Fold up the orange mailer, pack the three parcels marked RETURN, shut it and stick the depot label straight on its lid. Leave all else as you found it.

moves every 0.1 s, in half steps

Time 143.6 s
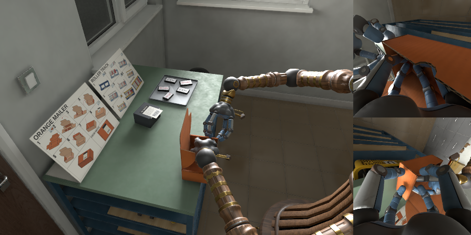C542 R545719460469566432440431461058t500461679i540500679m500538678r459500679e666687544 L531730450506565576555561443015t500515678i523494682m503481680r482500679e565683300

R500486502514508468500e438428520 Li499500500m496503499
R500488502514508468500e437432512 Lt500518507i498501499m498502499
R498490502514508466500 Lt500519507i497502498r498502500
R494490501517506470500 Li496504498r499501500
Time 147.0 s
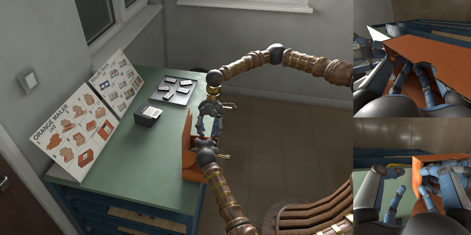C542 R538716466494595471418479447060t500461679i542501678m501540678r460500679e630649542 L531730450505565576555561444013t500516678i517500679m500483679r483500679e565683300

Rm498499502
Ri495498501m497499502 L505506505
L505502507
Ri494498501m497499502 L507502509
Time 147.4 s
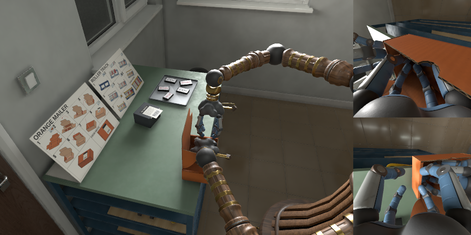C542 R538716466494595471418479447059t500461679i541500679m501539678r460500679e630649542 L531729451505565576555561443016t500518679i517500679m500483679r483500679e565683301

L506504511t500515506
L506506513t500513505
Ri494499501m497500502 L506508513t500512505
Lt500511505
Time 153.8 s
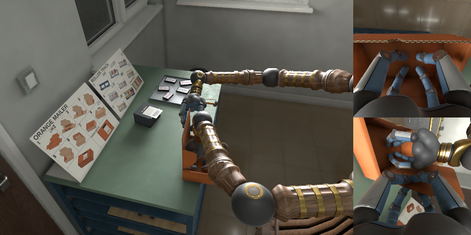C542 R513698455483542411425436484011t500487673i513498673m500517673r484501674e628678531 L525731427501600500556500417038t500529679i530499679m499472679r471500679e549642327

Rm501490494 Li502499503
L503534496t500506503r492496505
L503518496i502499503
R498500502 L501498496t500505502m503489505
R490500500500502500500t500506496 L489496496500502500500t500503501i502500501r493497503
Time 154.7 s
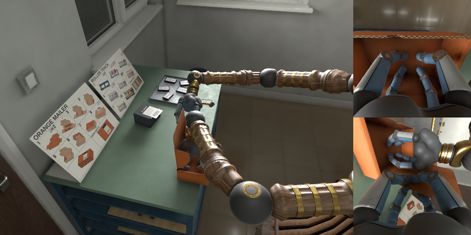C542 R507698455479542412424436487011t500486673i512498673m499517673r485500674e626677529 L517730426502600500553499415044t500529679i528500680m503465682r467498682e549643328

R479500492500504500500t500502498i492502495m502495497r510499494 L469502493t500498499m498503499
R487498494500504500500t500505497i490502493m502492495r512499492 L477502494500502500500m497503499r504501498
Rt500501499i494502497m503497498r507499496 Lm498504498
Rt500503498i492502495m503495497r510499494 L500500498m497504498
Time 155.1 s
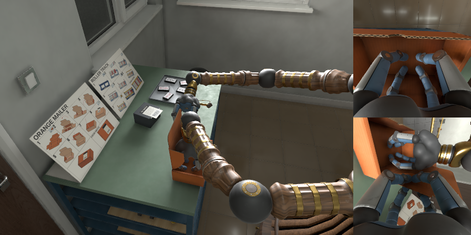C542 R504698454478542412424436488012t500486673i512499673m499518673r485500674e623677528 L513730425502600499551499414039t500528679i528500679m500469680r472500679e549642329

Rt500502499i494502496m503496498r508499495
Ri495502497m503497499r507499496 Lm500502499
hold
B501500500
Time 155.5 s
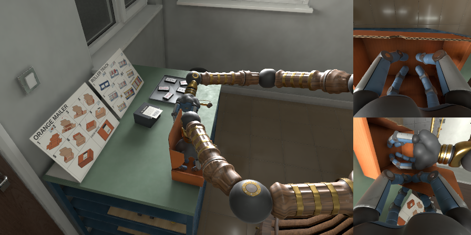C542 R504698454478542412424436488013t500486673i513499673m500518673r484500674e624677528 L513730425502600499551499414037t500528679i528500679m500471679r472500679e549642329

B505501500
B512502500
B519503500
Ri494501496m503496498 B525504500
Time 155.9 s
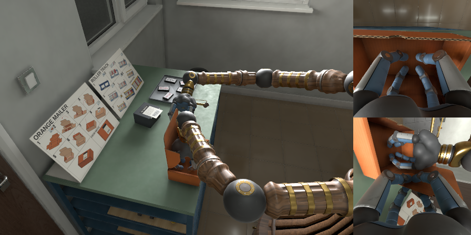C542 R498698455478542412424436489013t500486673i513499673m500518673r484500674e619677528 L507730426502600499551499414037t500528679i528500679m500471679r472500679e544642329

R498502498 B530505500
B534505499
Rt500503498i492501495m503494496r510499494 Lm500501500 B537506499
Rt500505497i490501494m503492495r512499493 B539506500
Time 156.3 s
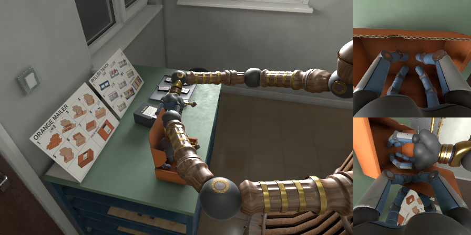C542 R485699456478542412424436489012t500486673i513498673m499518673r485500674e604677529 L494730427502600500551499414037t500528679i528500679m500472679r472500679e529642331

Rt500507496i487501492m503489494r514499491 B539507500
Rr514499492 B539507500
Rm504490494 B538506500
B535505500
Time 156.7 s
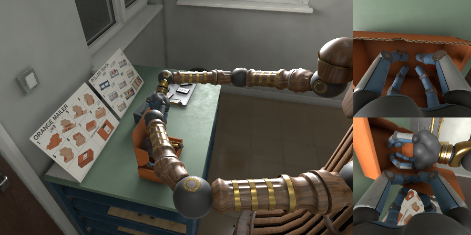C542 R467699457478542412424436488011t500486673i512498673m500517672r485501674e587677531 L476731428502600499551499414036t500528679i527500679m500472679r472500679e512642332

Rt500502499i493502496m503497498r507498496 B532505500
Rt500503498i492502495m504495497r508498495 B527505500
Rt500505498i490502494m504492496r511498494 B522504500
Rt500503498i492501495m504494497r508498495 B516503500
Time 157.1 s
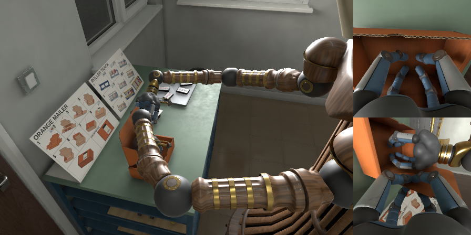C542 R454699459478542412424436488012t500486673i512498673m499517673r485501674e575677532 L463731430502600499551499414036t500528679i527500679m500472679r472500679e499642333

Rt500505497i490501494m504492496r511498494 B509501500
Rt500506496i488501492m504490494r513498492
hold
hold
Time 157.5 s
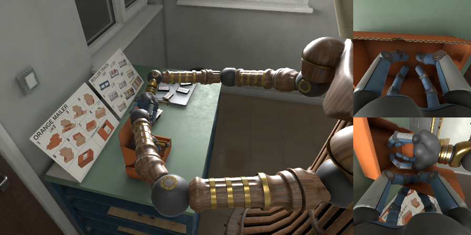C542 R453698459478542412424436488011t500486673i512498673m500517672r485501674e572677532 L462730430502600499551499414036t500528679i527500679m500472679r472500679e497642333

Rm504492495
Rt500502499i495502497m504498499r506498497
hold
hold
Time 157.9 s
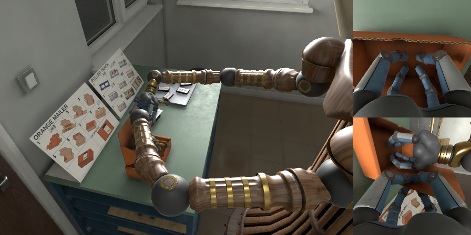C542 R452699459478542412424436489012t500486673i513498673m500517673r485501674e572677532 L461731430502600499551498414036t500528679i527500679m500472679r472500679e497642334

Rt500502499r505497497 L502510498
R505498497t500501499i497501498m501499499r502499498 L500522498
Rt500500499i501500500m500501500r500500499 L503518496
R504498499t500499500r499500500
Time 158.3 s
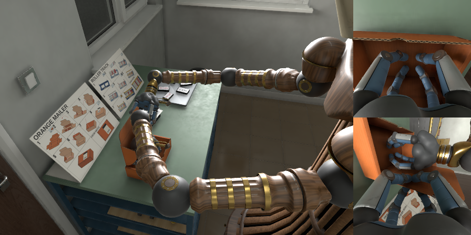C542 R453698459478542412424436489014t500485673i513498673m499518673r484501674e572677532 L461732430501600500551500414035t500527678i527500678m500473678r473500678e497643333

Rt500498500i502500500m501502500r499500500 Lm499498501
R504498501t500497500i503500500m501502500r498499500
R507498507t500496500i504501500m501504500r497499500 Lt500501501
R510498516t500493502i508502502m502506502r494498501
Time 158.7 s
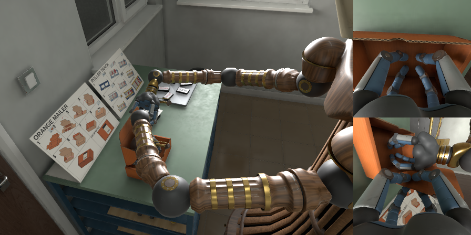C542 R454698460478542412424436488022t500481673i518497674m499523674r480502675e573677533 L461732430501600500551499414035t500527678i527500678m500473678r473500678e497643333

R513498531500502500500t500487504i517503504m502515504r485498503 Li501500501
R517498543t500482504i526504504m501525504r476497503 Lm499498501r499499501
R520498552500502500500t500479503i532504503m500527503r475499502e519496517
R519498556500504500500t500481502i523501502r481500502e521494520
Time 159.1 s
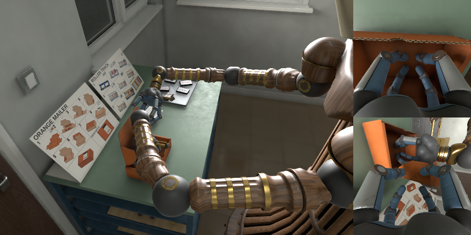C542 R458698471476542412424436490068t500460678i546501678m501548678r456500678e578678536 L461732430501600500551499414035t500527679i527500679m500473678r473500678e497643334

R521496558504504499500i509499501m499508501r491500501e523490520 Lm499497502
R524496561509504497500t500494500i500499500m499500500e521486522 L503512496t500502501i501501501r499499502
R530496564519502495500m500497500r499500500e518468527 L505486497
R531494568528500491500t500499500e513444533 L506452499500502498500
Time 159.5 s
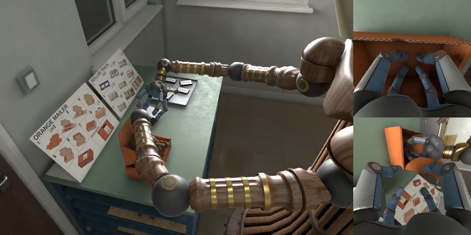C542 R463698485475551418422439486080t500451678i551500679m500551678r451500679e585674542 L462729430502600499551499414038t500529679i528500679m500471680r471499680e497642333

R535492569534500490500i499500500e510430534 L508416501500504500500t500500499m499500500
R537492567536498490500t500496500i502500500m500503500r497500500e508432528 L518402499500506500500t500501499i502500499m500499499r499500499
R534498575536496492500e501436520 L539420486504504501500t500504500i504499500m501497499r496501499
R527504580536492494500e492440513 L556450467508502499500t500504500
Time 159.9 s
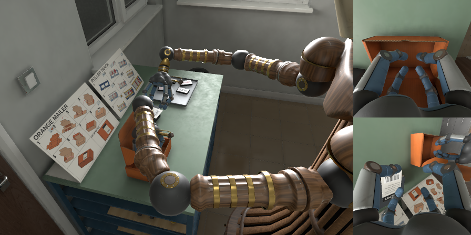C542 R470699503480572434419450470085t500447679i552500679m500552678r448500679e589660550 L468712429501600501548501412042t500531679i531500679m500469679r470500679e497633329

R520510585536488494500e485444506 L559478449512502498500i503500500
R518514588534486493500e480446501 L547490435519502495500
R517516590534486493500e480454497 L521494426526500490500
R517516590535486496500e482458497 L495492424532500489500
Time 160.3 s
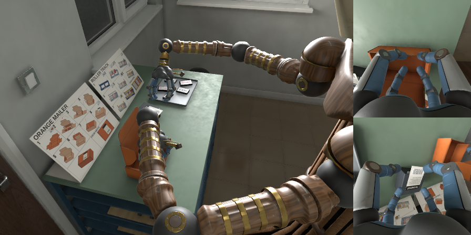C542 R475703524489587452421463451087t500447679i552500679m500553678r448500679e587649552 L475708415504598517548513413045t500533679i532500679m500468679r468500679e501635306

R517518590535486496500e482458497 L480492424535500488500
R517516592535488496500e487466496 L476492423535500488500
R517516592535486496500e483466495 L476492425534500490500
R517518590535486496500e487470496 L476488427534500490500t500498500i497500500m500503500r504500500e553566424
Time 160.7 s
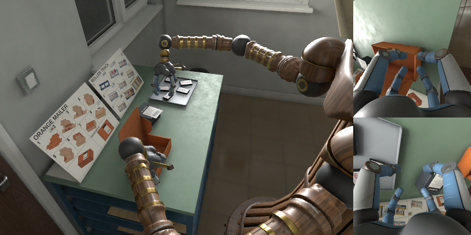C542 R479707545496597475426480436087t500447679i552500679m500553678r448500679e586640552 L470707400512590542549531419045t500533679i532500679m500468679r468500679e512648282

R517518590535486496500e489478496 L469480434532500489500t500495500i495500500m500505500r505500500e546556445
R516518588535488498500e490480496 L461466443530500491500e534542465
R514536571529490497500e493498495 L451454455526500492500t500498499i496500498m500504498r505500498
R509544552521492497500e491510492 L439436465521500493500t500493497i489500495m500511495r512500495
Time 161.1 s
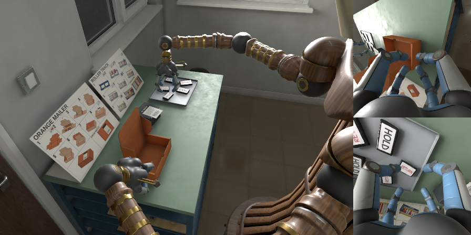C542 R482713563500600497432497427087t500447679i552500679m500553678r448500679e586637552 L460697389518578561552545427035t500528678i527500678m500473678r473500678e520657272

R504532527512496500500 L433428475517500493500t500499500i499500500m500501500r501500500
R503512507 L439434479517500495500r497500501
R502500498502500500500 L466458488m500495503
L491484494
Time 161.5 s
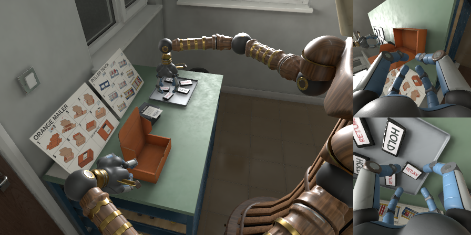C542 R482716566500600500433500426087t500447679i552500679m500553678r448500679e587638552 L449685386520571568553550432034t500527678i526500678m500474679r473500678e517655276

hold
hold
hold
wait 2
R503498496
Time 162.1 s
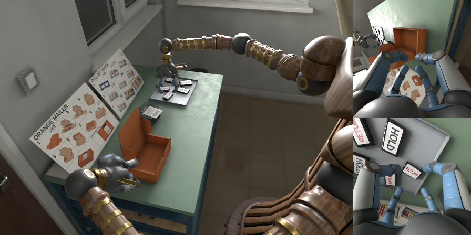C542 R482716566500600500433500426087t500447679i552500679m500553678r448500679e586638552 L449686386520571567553550432034t500527678i526500678m500473679r473500679e517655276

hold
hold
hold
R500524500500492500500i499500500r501500500
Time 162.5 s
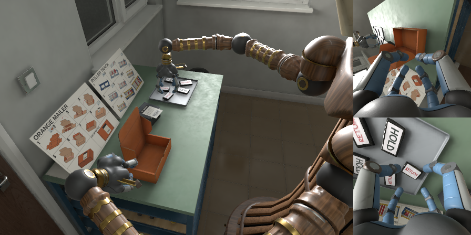C542 R482717566500600500433500426087t500447679i552500679m500553678r448500679e587638552 L449686386520571567553550432034t500527678i526500678m500473679r473500679e517655276

R500550500500486500500t500505499i492500498m500492498r509500498
R502554500500488500500t500502500i498500500m500499500r502500500
R502542500t500504499i494500499m500495499r506500498
R502530498t500510497i485500496m500486496r515500495
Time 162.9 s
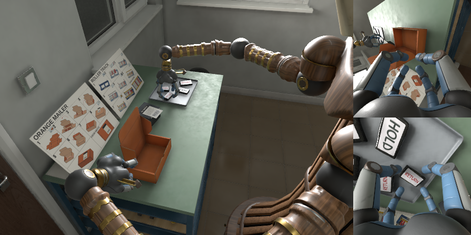C542 R482728566500600500439500421079t500451678i547500678m500549678r453500678e585644551 L449686386520571567553550432034t500527678i526500678m500473679r473500679e517655276

R503522496t500501500i498500500m500499500r502500500
R502514498t500498502i505500502m500504502r494500502e489508492
R502512498t500494503i510500503e485502493
Rt500497501
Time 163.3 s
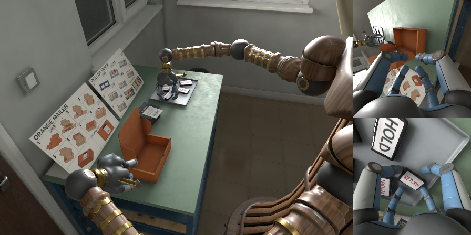C542 R482731566500600500438500421078t500451679i547500678m500548678r453500678e585645551 L449686386520571567553550432034t500527678i526500678m500473679r473500679e517655276

Rt500499500
Ri503500501
Rm500502501
Rt500503500i499500501m500499501r502500501
R502498498t500508500i492500500m500493500r508500500
R502496498t500512500i488500500m500488500r512500500
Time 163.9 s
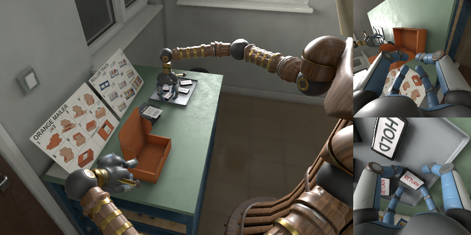C542 R482731566500600500438500421074t500453679i547500679m500547679r453500679e585645551 L449686386520571567553550432034t500527678i526500678m500473679r473500679e517655276

R502496498t500512500i487500500m500488500r512500500
Rt500512500i488500500m500488500r512500500
Rt500513500i488500500m500487500r512500500
Rt500512499i494500500m500486499r511500500
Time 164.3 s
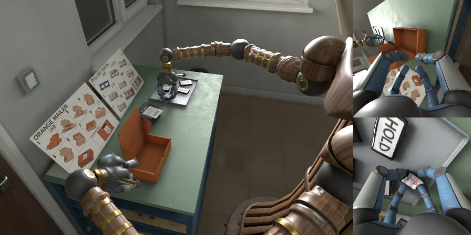C542 R482731566500600500438500421050t500466680i532500679m500536680r467500679e585645551 L449686386520571567553550432034t500527678i526500678m500473679r473500679e517655276

Rt500507499i494500500m500492499r506500500
R502500498i497500499m500494498r503500499
Rt500506498i492500497m500491496r507500497
Rt500507497i492500496
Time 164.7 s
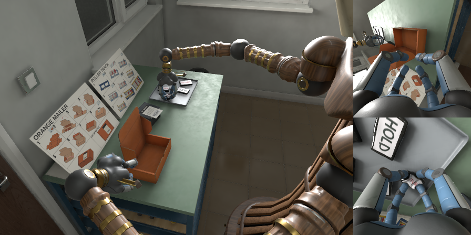C542 R482731566500600500438500421041t500471680i529500680m500531680r471500680e585645551 L449686386520571567553550432034t500527678i526500678m500473679r473500679e517655276

hold
hold
hold
Ri496499499
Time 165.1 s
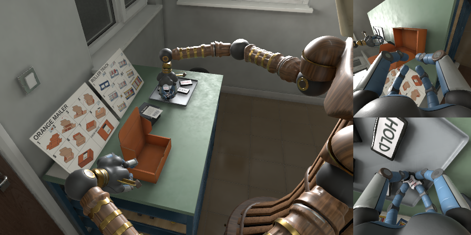C542 R482731566500600500438500421035t500474679i525501678m500528679r474500679e585645551 L449686386520571567553550432034t500527678i526500678m500473679r473500679e517655276

hold
hold
hold
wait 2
R502494498
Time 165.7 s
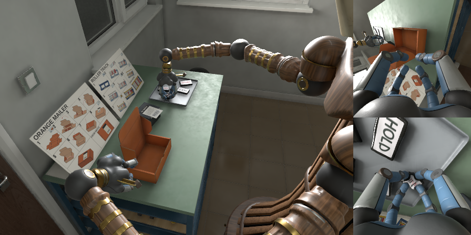C542 R482731566500600500438500421035t500474679i525500678m500528679r474500679e585645551 L449686386520571567553550432034t500527678i526500678m500473679r473500679e517655276

R502488498
R502486500
R500484500
R500470498
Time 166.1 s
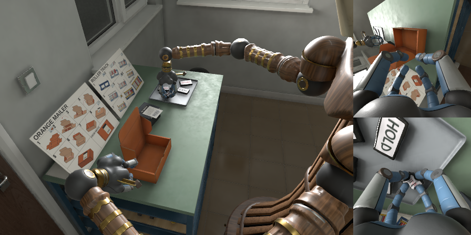C542 R482729566500600500438500421035t500474679i525500678m500528679r474500679e585644551 L449686386520571567553550432034t500527678i526500678m500473679r473500679e517655276

R502454498
R502446498
R502450498
R502468498
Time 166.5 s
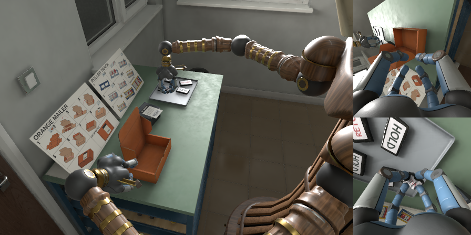C542 R482720566500600500438500421035t500474679i525500678m500528679r474500679e586640552 L449686386520571567553550432034t500527678i526500678m500473679r473500679e517655276

hold
hold
hold
R508494455500504500500e498494500
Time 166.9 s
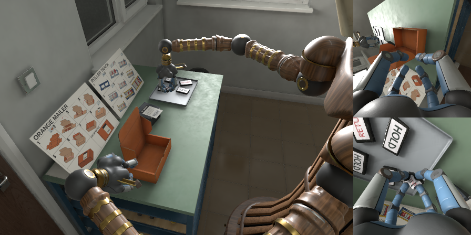C542 R482717566500600500438500421035t500474679i525500678m500528679r474500679e586639552 L449686386520571567553550432034t500527678i526500678m500473679r473500679e517655276

R513488409500510500500e510492504
R514484391500514500500e504492503
R514484393500514500500e500494500
R514486395498512500500e492500497
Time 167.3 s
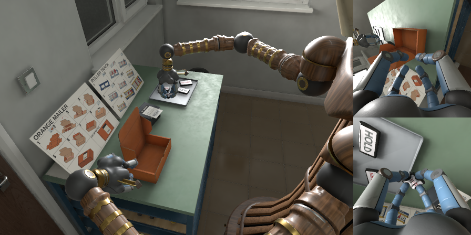C542 R485715545500600501431500427035t500474679i525500678m500528679r474500679e589637554 L449686386520571567553550432034t500527678i526500678m500473679r473500679e517655276

R514484395498512500500e489500494
R516488393498514500500e481504491
R514486393498514500500e476502488
R514486395498514500500e470500485
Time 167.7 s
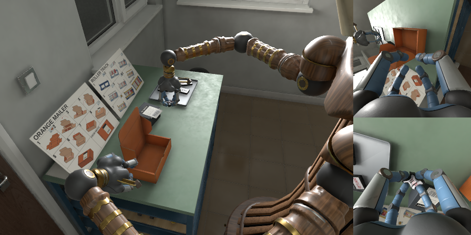C542 R487713525499600501425500434035t500474679i525500678m500528679r474500679e588636553 L449686386520571567553550432034t500527678i526500678m500473679r473500679e517655276

R514486395498512498500e466496482
R514486395498512498500e463496480
R516488395498512500500e465498480
R516488395498512500500
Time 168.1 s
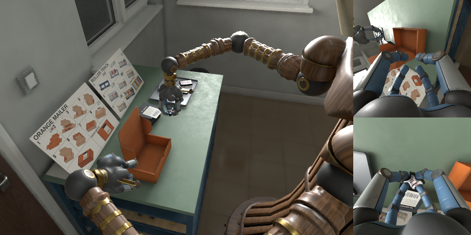C542 R490710499500600501418500442035t500474679i525500678m500528679r474500679e581634550 L449686386520571567553550432034t500527678i526500678m500473679r473500679e517655276

R513486397498514500500
R511488396498514500500e451500467
R508490394498512500500
R498490394500508500500
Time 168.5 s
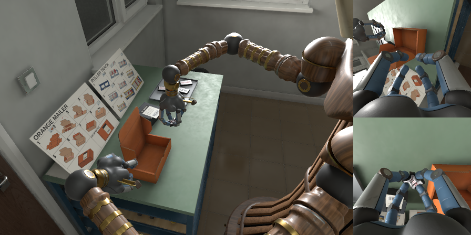C542 R492708475500600500413500451035t500474679i525500678m500528679r474500679e572634543 L449686386520571567553550432034t500527678i526500678m500473679r473500679e517655276

R489492397e432504444
R481496397e433502440
R474498400498500500500e430502431
R472500400e433504428
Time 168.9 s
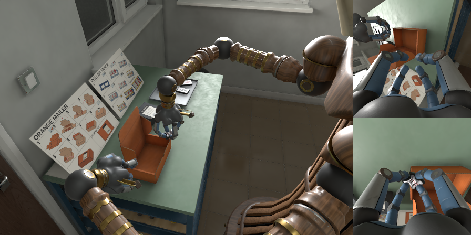C542 R488707455500600501412501453035t500474679i525500678m500528679r474500679e557634530 L449686386520571567553550432034t500527678i526500678m500473679r473500679e517655276

R472498402e436504424
R465500407e440506421
R453502417e445506420
R431506452
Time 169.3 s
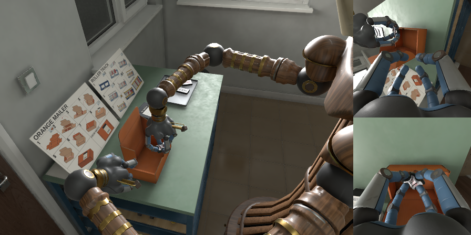C542 R479707432501600501412501453035t500474679i525500678m500528679r474500679e543634513 L449685385520571568553550432034t500527678i526500678m500473679r473500679e517654276

R417522490
R432548509
R462578510e492542476
R485582508e496542485
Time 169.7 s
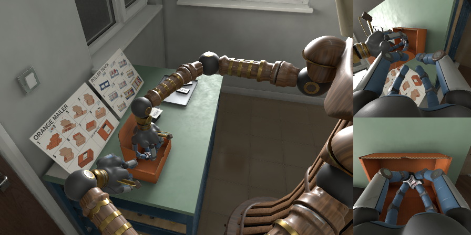C542 R465715430502600500412502453035t500474679i525500678m500528679r474500679e538640503 L449686385520571568553550432034t500527678i526500678m500473679r473500679e517655276

R497570506e501542492
R503554505e501532494
R504538503
R502518502
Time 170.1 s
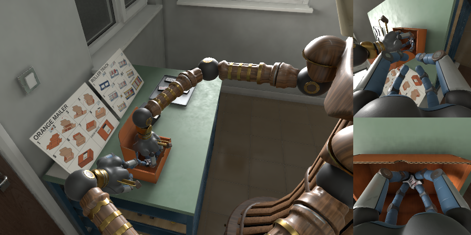C542 R464730430501600500412501453035t500474679i525500678m500528679r474500679e538646502 L449686385520571568553550432034t500527678i526500678m500473679r473500679e517655276

hold
hold
hold
hold
R504498503
